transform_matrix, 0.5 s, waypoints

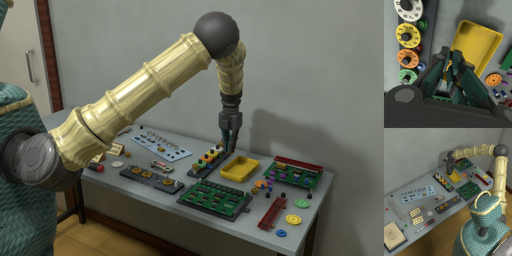R 752 -438 98, 1 0 -100, -11 -99 0, 7. Base. Camera -483 -908 715, 82 43 -38, 46 -89 0
matrix: 0.993 -0.115 0.012 0.752 -0.115 -0.993 -0.002 -0.438 0.012 0.001 -1.000 0.098; gripper: 0.007
base: 0.000 0.000 0.000

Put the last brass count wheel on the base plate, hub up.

matrix: 0.993 -0.114 0.005 0.600 -0.114 -0.993 0.001 -0.303 0.005 -0.002 -1.000 0.099; gripper: 0.000
